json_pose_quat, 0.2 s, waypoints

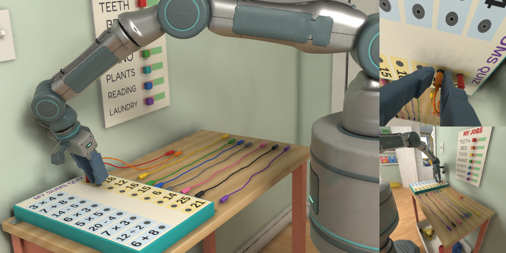R 711 -40 58, -19 -37 -91, 87 -49 1, 17. Base. Camera 187 1064 535, 23 -93 -29, -97 -22 -5
{"arm": {"position": [0.711, -0.040, 0.058], "rotation": [0.114, 0.842, 0.494, -0.182], "gripper": 0.017}, "base": [0.000, 0.000, 0.000]}

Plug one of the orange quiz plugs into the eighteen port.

{"arm": {"position": [0.706, -0.051, 0.063], "rotation": [0.116, 0.838, 0.494, -0.199]}}
